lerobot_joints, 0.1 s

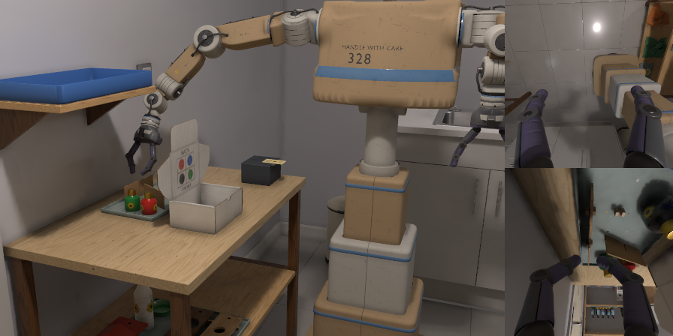R joints 61 82 -131 54 11 27 13, 286 -728 95, 49 -2 -87, 5 100 0, 23, tips 0 -20 146, 0 20 146. L joints 93 52 -99 133 -84 -4 -99, 278 299 217, 0 0 -100, 0 -100 0, 126, tips 0 75 146, 0 -74 147. Torso joints 649. Base. Camera 1704 236 574, -89 -36 -27, -37 93 0
{"right_j1.pos": 61.0, "right_j2.pos": 81.6, "right_j3.pos": -131.1, "right_j4.pos": 53.7, "right_j5.pos": 10.6, "right_j6.pos": 27.4, "right_j7.pos": 13.3, "right_grip.pos": 19, "right_thumb_x.pos": 0.0, "right_thumb_y.pos": -20.3, "right_thumb_z.pos": 145.9, "right_index_x.pos": 0.0, "right_index_y.pos": 19.6, "right_index_z.pos": 146.4, "left_j1.pos": 92.6, "left_j2.pos": 51.8, "left_j3.pos": -99.1, "left_j4.pos": 133.0, "left_j5.pos": -83.6, "left_j6.pos": -3.8, "left_j7.pos": -99.1, "left_grip.pos": 100, "left_thumb_x.pos": 0.0, "left_thumb_y.pos": 74.6, "left_thumb_z.pos": 146.0, "left_index_x.pos": 0.0, "left_index_y.pos": -74.0, "left_index_z.pos": 146.6, "t1.pos": 649.4, "forward.pos": 0.0, "left.pos": 0.0, "turn_left.pos": 0.0}

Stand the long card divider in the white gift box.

{"right_j1.pos": 61.2, "right_j2.pos": 81.7, "right_j3.pos": -131.2, "right_j4.pos": 54.1, "right_j5.pos": 10.5, "right_j6.pos": 26.7, "right_j7.pos": 12.9, "right_grip.pos": 19, "right_thumb_x.pos": 0.0, "right_thumb_y.pos": -20.5, "right_thumb_z.pos": 146.0, "right_index_x.pos": 0.0, "right_index_y.pos": 20.3, "right_index_z.pos": 146.2, "left_j1.pos": 92.6, "left_j2.pos": 51.7, "left_j3.pos": -99.1, "left_j4.pos": 132.9, "left_j5.pos": -83.6, "left_j6.pos": -3.8, "left_j7.pos": -99.1, "left_grip.pos": 100, "left_thumb_x.pos": 0.0, "left_thumb_y.pos": 74.6, "left_thumb_z.pos": 146.0, "left_index_x.pos": 0.0, "left_index_y.pos": -74.0, "left_index_z.pos": 146.6, "t1.pos": 649.4, "forward.pos": -0.2, "left.pos": -0.1, "turn_left.pos": 0.0}
